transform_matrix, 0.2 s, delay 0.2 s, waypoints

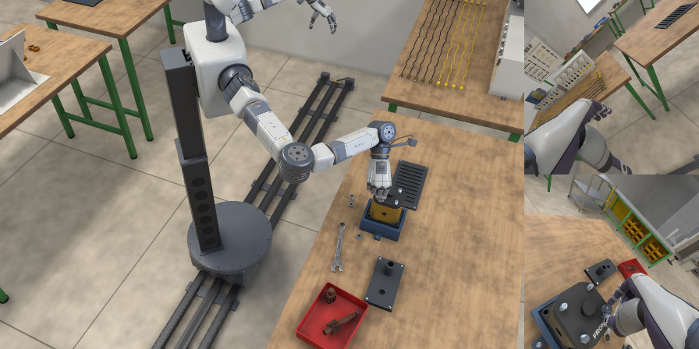R 433 -597 180, 0 0 -100, -36 -93 0, 7, tips 15 32 124, 15 62 126, 7 45 63, -11 43 56, -22 42 51. L 647 425 216, 0 0 -100, -76 65 0, 96, tips 15 10 123, 21 -103 125, 4 -104 126, -13 -104 122, -29 -103 103. Base. Camera -216 -1457 1372, 19 66 -73, 95 -30 -3
right matrix: 0.931 -0.364 -0.004 0.433 -0.364 -0.931 0.002 -0.597 -0.004 0.000 -1.000 0.180; gripper: 0.007; thumb: 0.015 0.032 0.124; index: 0.015 0.062 0.126; middle: 0.007 0.045 0.063; ring: -0.011 0.043 0.056; little: -0.022 0.042 0.051
left matrix: -0.652 -0.758 0.003 0.647 -0.758 0.652 0.001 0.425 -0.003 -0.001 -1.000 0.216; gripper: 0.096; thumb: 0.015 0.010 0.123; index: 0.021 -0.103 0.125; middle: 0.004 -0.104 0.126; ring: -0.013 -0.104 0.122; little: -0.029 -0.103 0.103
base: 0.000 0.000 0.000

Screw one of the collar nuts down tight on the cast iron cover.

right matrix: 0.878 0.479 -0.004 0.432 0.479 -0.878 0.001 -0.599 -0.003 -0.002 -1.000 0.180; gripper: 0.011; thumb: 0.016 0.028 0.124; index: 0.016 0.065 0.126; ring: -0.010 0.042 0.056; little: -0.021 0.041 0.052
left matrix: -0.652 -0.758 -0.008 0.646 -0.758 0.652 0.004 0.425 0.002 0.009 -1.000 0.217; thumb: 0.015 0.011 0.124; index: 0.022 -0.103 0.126; middle: 0.004 -0.105 0.126; little: -0.028 -0.103 0.103
